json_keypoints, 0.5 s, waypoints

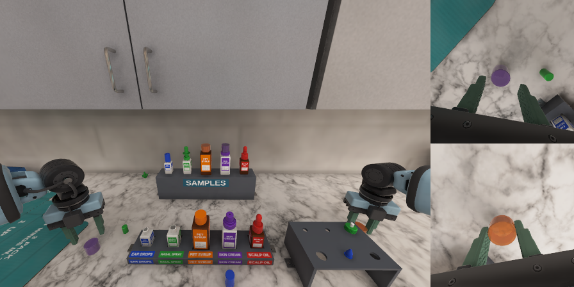R 563 -494 33, 0 0 -100, -36 -93 0, 40. L 512 382 67, 1 0 -100, 49 -87 0, 53. Base. Camera 199 0 472, 94 0 -34, 0 -100 0
{"right": {"points": [563.2, -494.6, 153.2, 573.9, -466.2, 33.3, 552.4, -521.8, 33.1]}, "left": {"points": [510.6, 382.3, 187.0, 529.6, 350.8, 67.2, 494.1, 414.1, 66.9]}, "base": [0.0, 0.0, 0.000]}

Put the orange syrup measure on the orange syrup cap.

{"right": {"points": [558.3, -436.1, 253.5, 561.7, -426.0, 133.6, 554.3, -445.1, 133.5]}, "left": {"points": [510.1, 382.5, 187.6, 529.2, 350.9, 67.8, 493.6, 414.2, 67.4]}, "base": [-0.1, -0.1, 0.000]}
